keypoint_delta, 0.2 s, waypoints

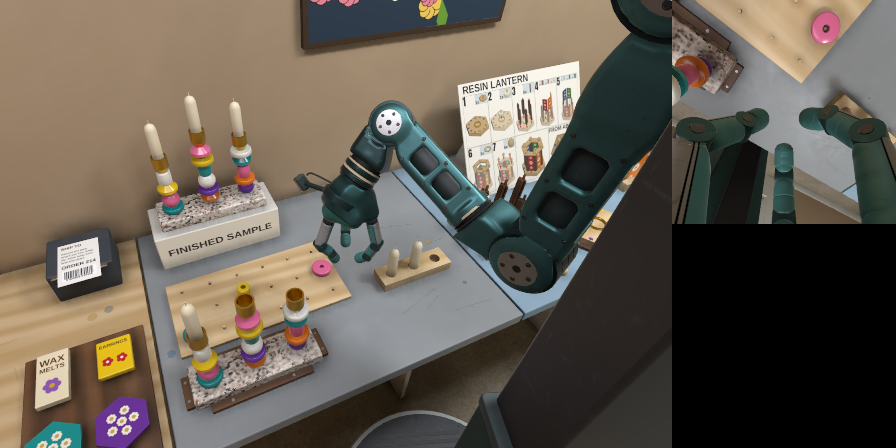R 36 558 533, 0 100 -1, 84 0 54, 32, tips 0 -24 152, 21 12 152, -21 12 152. Base. Camera 730, 2 68 73, 100 -3 0

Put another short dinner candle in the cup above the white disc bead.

R541519530496501506510500499t500500500i500500500m499500500 B500500500
